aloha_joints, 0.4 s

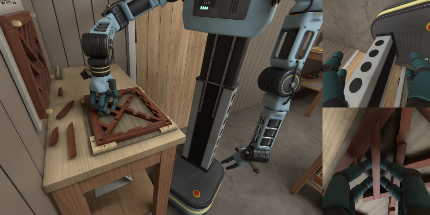R joints 50 43 -70 90 -118 82 32, 476 -209 898, 0 0 -100, -98 -21 0, 9, tips 19 -13 130, 19 12 131, -19 13 131, -19 -12 131. L joints 4 9 -41 6 -107 47 -49, 26 232 562, -51 -32 -80, 84 -37 -39, 112, tips 19 66 131, 19 -66 131, -19 -66 131, -19 66 131. Torso joints 822. Base. Camera 760 237 1220, -70 -49 -52, -60 80 6
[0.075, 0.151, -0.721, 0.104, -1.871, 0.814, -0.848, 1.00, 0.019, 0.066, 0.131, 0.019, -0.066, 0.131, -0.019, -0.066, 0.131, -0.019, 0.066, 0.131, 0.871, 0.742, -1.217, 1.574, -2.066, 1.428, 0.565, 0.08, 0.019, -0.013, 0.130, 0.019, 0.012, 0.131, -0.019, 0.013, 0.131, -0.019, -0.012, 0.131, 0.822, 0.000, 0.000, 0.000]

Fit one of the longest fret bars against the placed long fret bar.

[0.076, 0.150, -0.720, 0.102, -1.871, 0.814, -0.850, 1.00, 0.019, 0.066, 0.131, 0.019, -0.066, 0.131, -0.019, -0.066, 0.131, -0.019, 0.066, 0.131, 0.870, 0.742, -1.217, 1.574, -2.068, 1.427, 0.566, 0.13, 0.019, -0.015, 0.131, 0.019, 0.015, 0.131, -0.019, 0.016, 0.131, -0.019, -0.015, 0.131, 0.822, 0.000, 0.000, 0.000]
